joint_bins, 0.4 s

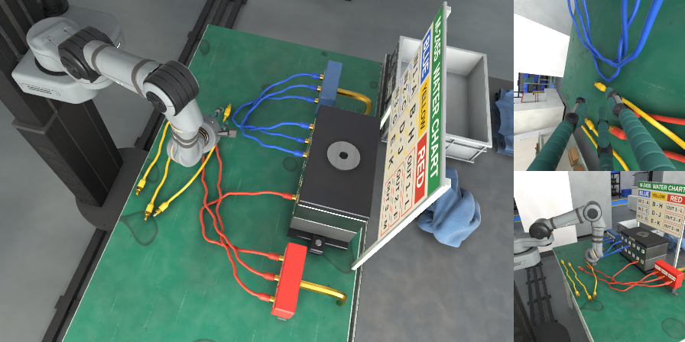R joints 26 -4 67 121 -86 -62 -142, 479 66 63, 6 82 -57, 84 -35 -41, 36. Torso joints 831. Base. Camera 717 -647 1081, -6 48 -88, 97 23 6

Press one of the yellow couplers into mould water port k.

110 155 138 185 222 110 52 77 128 128 128 128
